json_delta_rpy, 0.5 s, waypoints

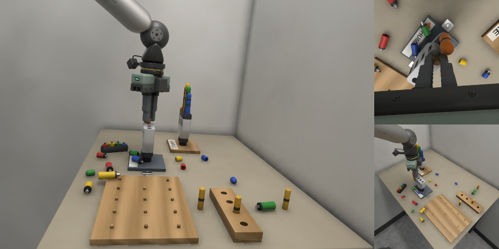R 603 113 129, 0 0 -100, 69 72 0, 10. Base. Camera 577 -678 281, 17 96 -20, 98 -15 10

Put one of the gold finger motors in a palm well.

{"arm": {"position": {"x": 0.0, "y": 0.0, "z": -6.5}, "rotation": {"roll": 0.0, "pitch": 0.1, "yaw": 0.0}, "grip": 0.00}, "base": {"forward": 0.0, "left": -0.1, "turn_left": 0.0}}
